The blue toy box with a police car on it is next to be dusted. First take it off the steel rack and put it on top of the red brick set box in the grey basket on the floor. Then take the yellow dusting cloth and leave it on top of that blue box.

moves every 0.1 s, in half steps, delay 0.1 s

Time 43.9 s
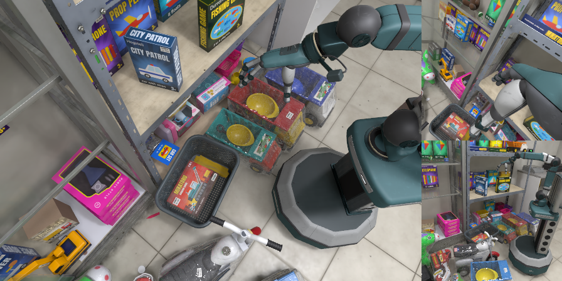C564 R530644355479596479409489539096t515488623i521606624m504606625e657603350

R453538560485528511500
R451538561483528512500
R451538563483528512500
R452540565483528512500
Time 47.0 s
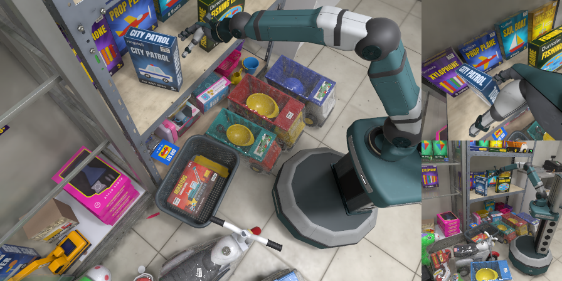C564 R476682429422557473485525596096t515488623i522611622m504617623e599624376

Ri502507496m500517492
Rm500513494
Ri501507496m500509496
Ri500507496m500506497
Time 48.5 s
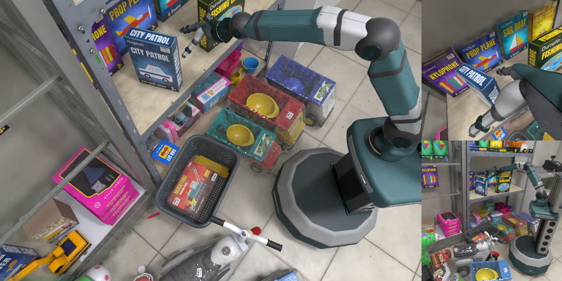C564 R476682429422557473485525596096t515487623i525629612m504644611e599624376

Ri501506495
Ri501506495
R494504502498502501500i500506495
R482514508i500504496
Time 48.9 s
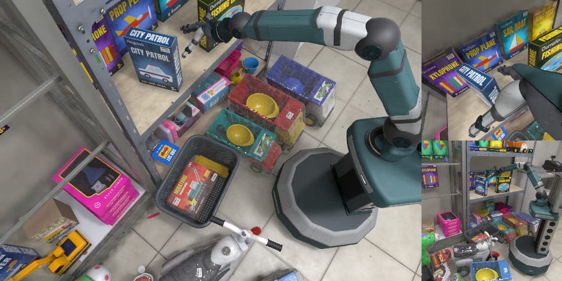C564 R475682429422556473486525596096t515487623i525635606m504644611e598624377

R471524514496502499500
R466530518495504497500
R465530520495502497500i500503497
R465532520496502499500
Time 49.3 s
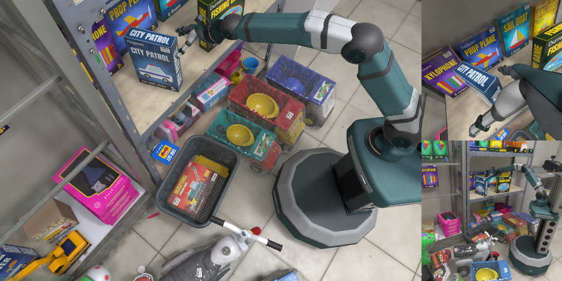C564 R469687432422557473488529595096t515488623i525635607m504644611e593630379

R462532519496502499500
R461528515496502499500
R465526514496502499500
R470522510
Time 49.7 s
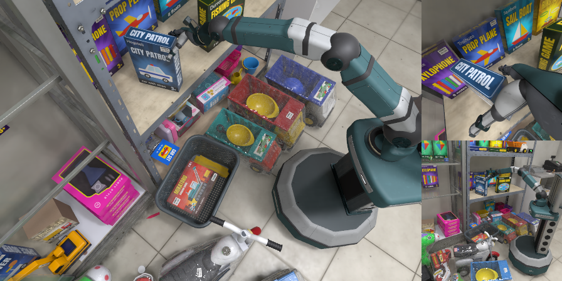C564 R460695436423557472490532594096t515488623i525636605m504644611e583644384

R475516508498500501500
R481512506
R487508504498500501500
hold
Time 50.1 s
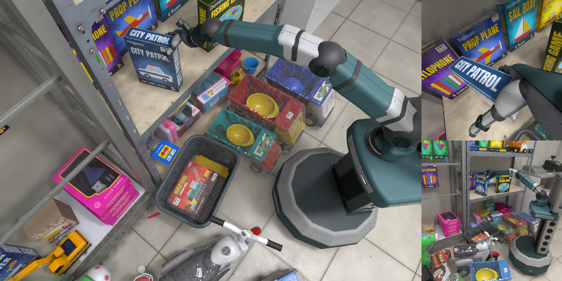C564 R455698437423557472490533594096t515488623i525636605m504644611e580652385

R500500500500500500500
Ri500501499
hold
Rt502508502i498488510m500486510
Rt503517504m500484511
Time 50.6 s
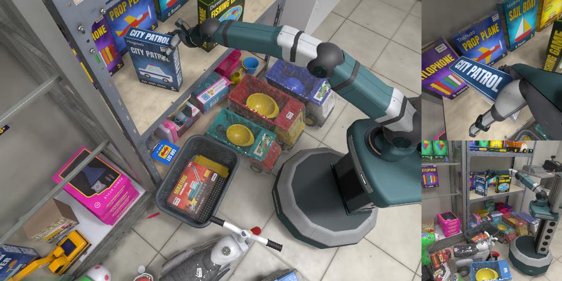C564 R455698437423557472490533594096t515488623i525636606m504643611e580652385

Rt504533504i498488509m500485509
Rt503536502i499490506m500491504
Rt503536498i501500500m500494502
Rt504535494i500492505m500495501
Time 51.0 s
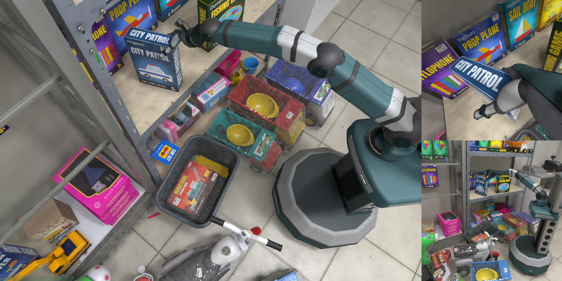C564 R455697437423557472490533594088t520520628i523621617m504625622e580652385

Rt501535491m500495501
Rt496534487i499489506m500494501
Rt494533485i498485507m500494501
Rt494532484i498484508m501492502
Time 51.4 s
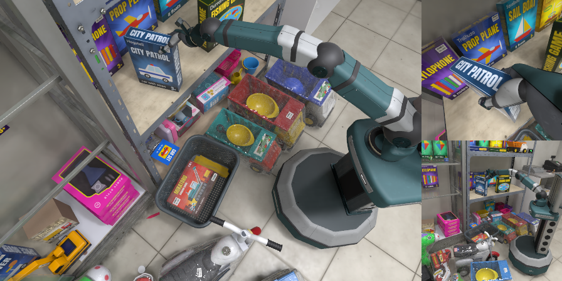C564 R455697437423557472490534594070t522537625i523622616m504622622e580652385

Rt497531483m501490502
hold
Rm500499501
Rm499484504
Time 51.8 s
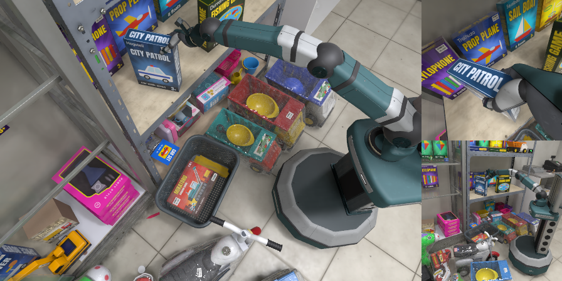C564 R455697437423556472490534594064t516540623i522619618m505618623e579652385

Rm499482504
hold
Ri499489505m500484503
hold
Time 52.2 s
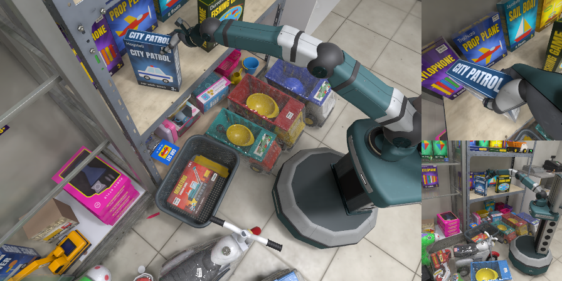C564 R455697437423557472490533594063t515539623i522617619m504616623e580652385

hold
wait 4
R501498502
R503488501
R503476501
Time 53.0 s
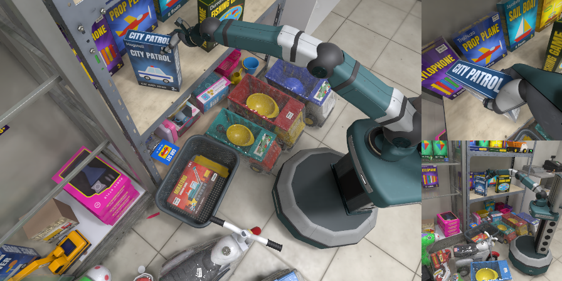C564 R455697437423557471490534594063t514539623i522617619m504616623e580652385

R504466501
R504468501
R503474501
R503484501
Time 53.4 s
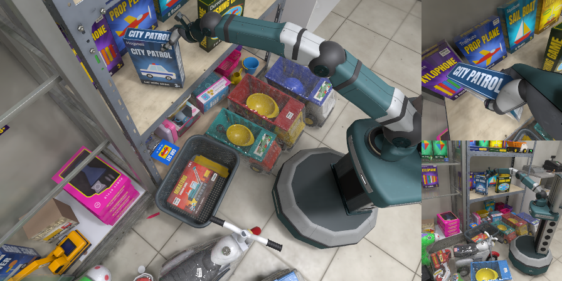C564 R456691437423557471490534594063t512539622i522617619m503617623e580650385

hold
R500496500
hold
hold
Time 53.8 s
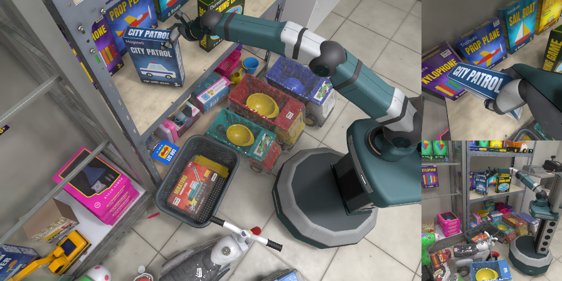C564 R456690437423557471490534594063t512539622i522617619m503617623e580650385

R513492496501500504500
R527486491
R539478485501502502500
R548480480499502503500
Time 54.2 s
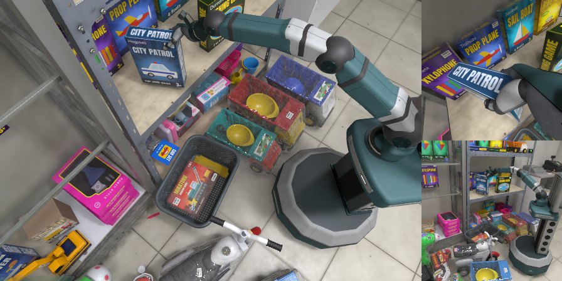C564 R460688435422556472490534594063t512539622i522617619m503617623e585641383

R561486473499502503500
R574488469499502503500
R581492465501502502500
R584496461501502502500
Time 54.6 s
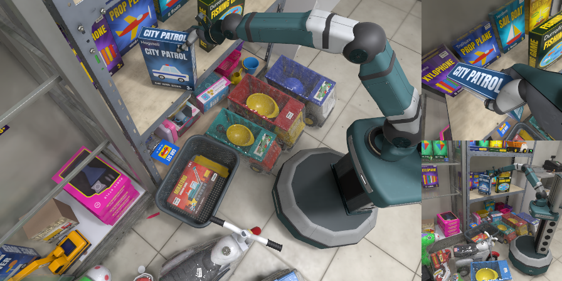C564 R476686428420554473492534594063t512539622i522617619m503617623e598625377

R583498453
R576500443498498501500
R559502430498496501500
R540506419500492500500
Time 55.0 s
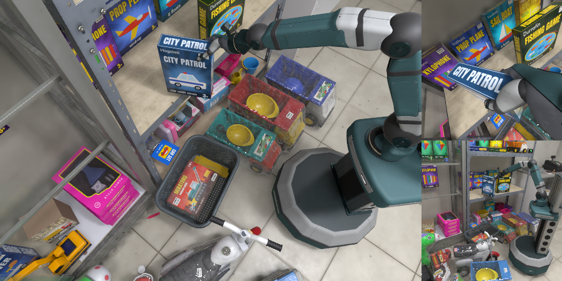C564 R492686417420553472491535593063t511539622i522617619m503617623e611614369

R519508411500488500500
R502510406500484500500
R487516405500484500500
R478522408501484502500
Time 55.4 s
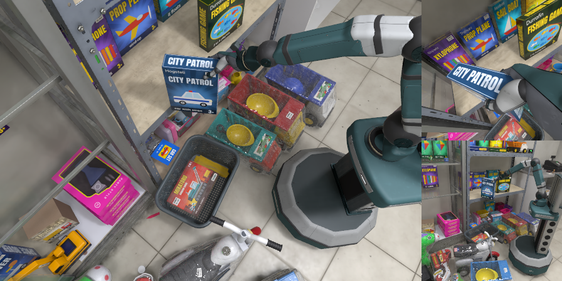C564 R494689397423553464481536591063t511539622i522617619m503617623e614611363

R475532411501484502500
R478544417502484499500
R481554424502486499500
R482562432501488502500
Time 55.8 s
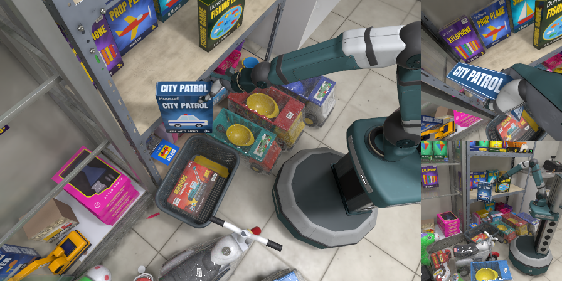C564 R490697381428553456472536589063t511539622i522617619m503617623e611612361

R484568440501490502500
R486572446501490502500
R489572453501492502500
R491568461501494502500
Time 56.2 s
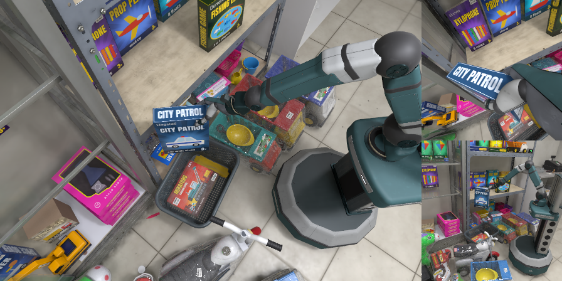C564 R486715367432553450464536586063t511539622i522617619m503617623e599619358

R492558471501494502500
R495546479
R497534484501498502500
R498524488501498502500
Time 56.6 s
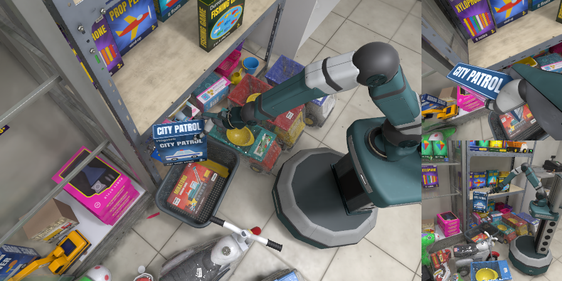C564 R485726361434553447461536585063t511539622i522617619m503617623e592625357

R500512494
hold
hold
hold
hold
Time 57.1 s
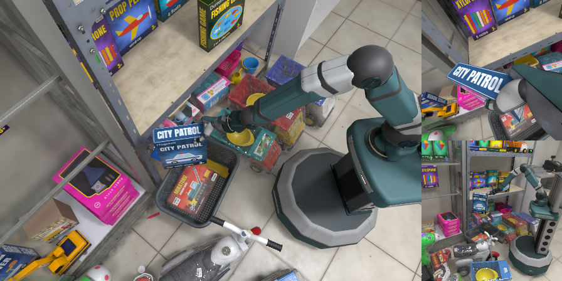C564 R485728360434553447460536585063t511539622i522617619m503617623e590626357

R501498502
R501502502
R501508502e502510499
R501516502e503518501
R501522502e502526499
R500530500e502532499
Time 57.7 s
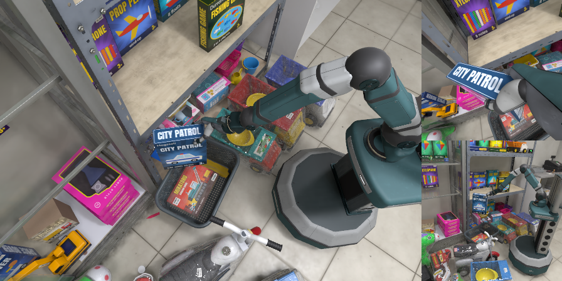C564 R485730360434553447460536585063t511539622i522617619m503617623e590628357

R502538499e502538499
R502544499e498542501
R501546502e496544501
R501544502e498542501
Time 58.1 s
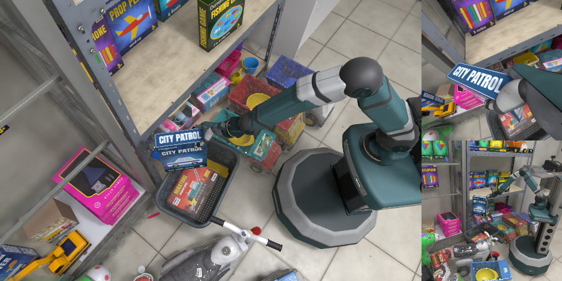C564 R485739360434553447460536585063t511539622i522617619m503617623e590637357

R501542502e500542500
R501538502e502540499
R501538502e502540499
R501538502e502540499
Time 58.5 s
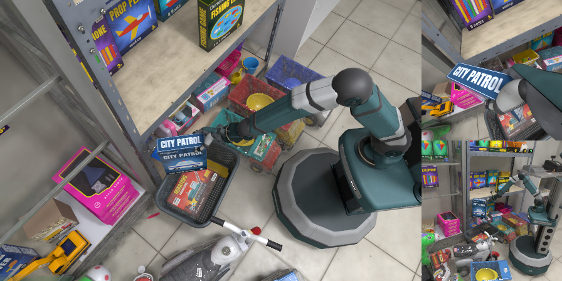C564 R485750360434553447460536585063t511539622i522617619m503617623e590649357

R500540500e502540499
R500540500e500540500
R503538501e500538500
R503536501e502536499
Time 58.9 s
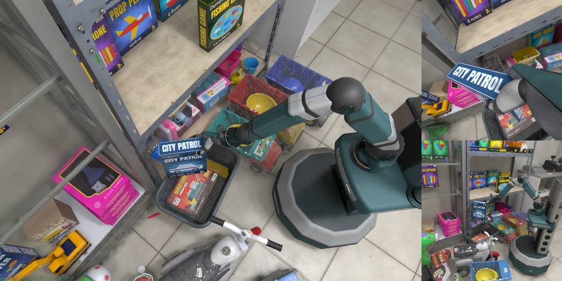C564 R485760360434553447460536585063t511539622i522617619m503617623e589658357

R501534502e502538499
R500536500e502538499
R500536500e502538499
R501538502e500540500
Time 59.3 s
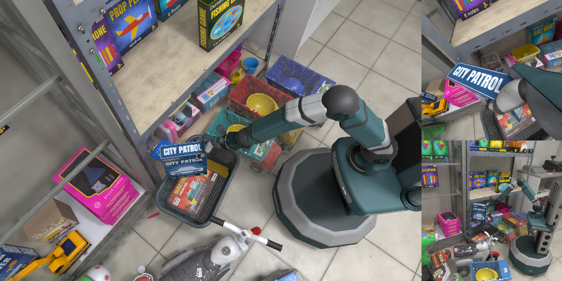C564 R485768360434553447460536585063t511539622i522617619m503617623e590667357

R501538502e500540500
R501536502e502538499
R500538500e502540499
R501540502e500542500
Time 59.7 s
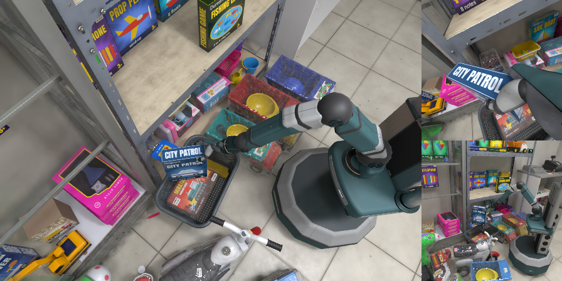C564 R485777360434553447460536585063t511539622i522617619m503617623e590676357

R501538502e502540499
R503538501e502540499
R502538499e502540499
R500540500e500542500
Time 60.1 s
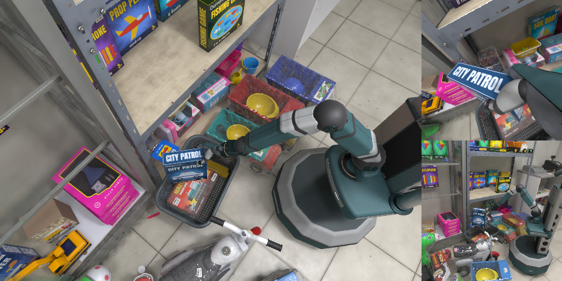C564 R485786360434553447460536585063t511539622i522617619m503617623e590685357

R501538502e500540500
R501540502e500540500
R501538502e500540500
R500536500e502538499
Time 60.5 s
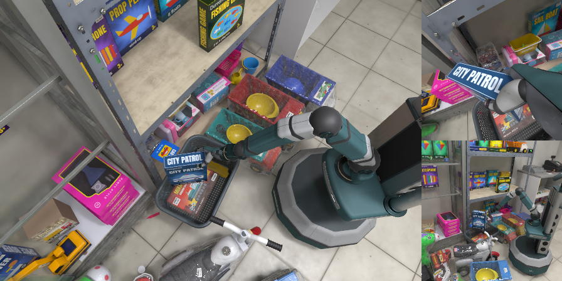C564 R485795360434553447460536585063t511539622i522617619m503617623e590694357

R500536500e502538499
R501538502e502538499
R501536502e503538501
R501530502e506534500
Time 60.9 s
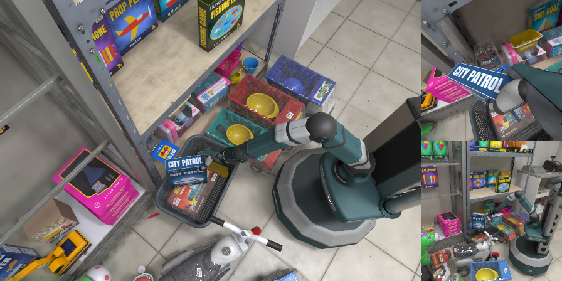C564 R485804360434553447460536585063t511539622i522617619m503617623e590703357

R500522500e508530499
R501514502e504520499
R501508502e500510500
hold
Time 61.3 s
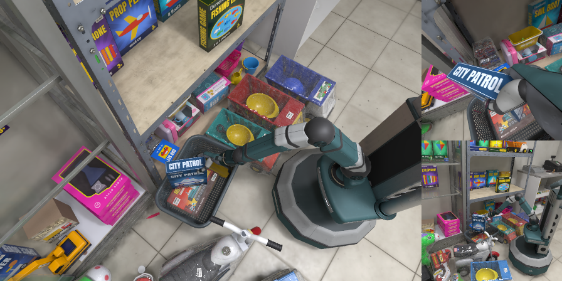C564 R485809360434553447460536585063t511539622i522617619m503617623e591707357

hold
hold
R503518501
R505538503
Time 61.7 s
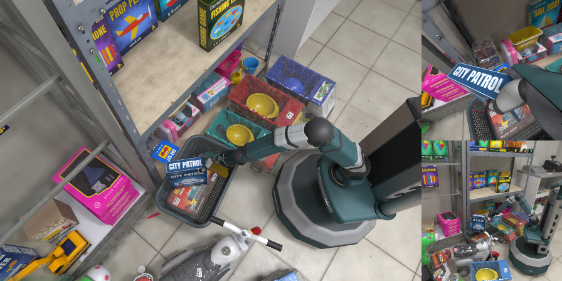C564 R485809360434553447460535585063t511539622i522617619m503617623e590708357

R507560502
R508574504500502500500
R506582504
R506580504
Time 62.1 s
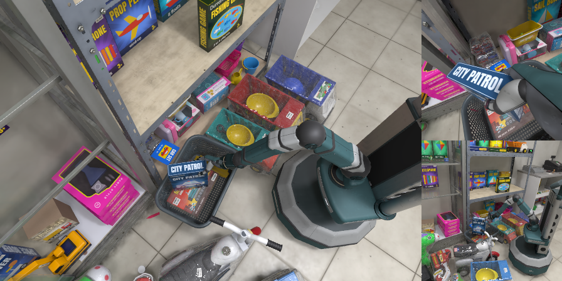C564 R486824361434553447461536585063t511539622i522617619m503617623e582717358

R505576503
R503570503
R503560503
R503550503
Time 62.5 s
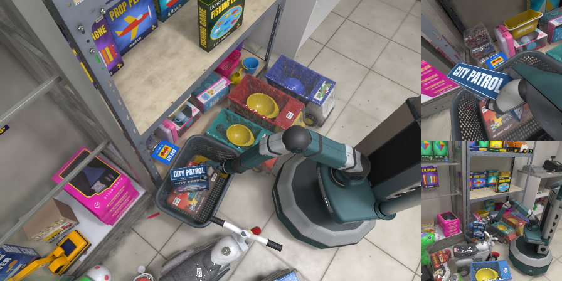C564 R486841361434553447461536585063t511539622i522617619m503617623e575728359

R501536504
R501524502
R501512502
hold
